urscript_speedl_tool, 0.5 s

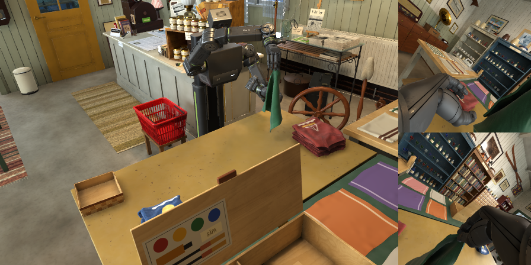R 330 496 1366, 1 94 -35, 4 -35 -94, 0, tips 13 34 105, 18 44 106, 4 42 105, -11 39 102, -23 39 92. L 358 711 1485, -2 15 -99, -100 0 2, 35, tips 13 -16 104, 18 -63 105, 4 -63 105, -10 -64 102, -23 -66 91. Base. Camera 888, -4 52 86, 100 8 0

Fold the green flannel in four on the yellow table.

speedl(in_tool([0.000, 0.000, 0.000, 0.00, 0.00, 0.00]), a=5) # right
rq_move(255) # right
set_thumb([0.000, 0.000, 0.000]) # right
set_index([0.000, 0.000, 0.000]) # right
set_middle([0.000, 0.000, 0.000]) # right
set_ring([0.000, 0.000, 0.000]) # right
set_little([0.000, 0.000, 0.000]) # right
speedl(in_tool([0.000, 0.000, 0.000, 0.00, 0.00, 0.00]), a=5) # left
rq_move(145) # left
set_thumb([0.000, 0.000, 0.000]) # left
set_index([0.000, 0.000, 0.000]) # left
set_middle([0.000, 0.000, 0.000]) # left
set_ring([0.000, 0.000, 0.000]) # left
set_little([0.000, 0.000, 0.000]) # left
set_base([0.000, 0.000, 0.000])
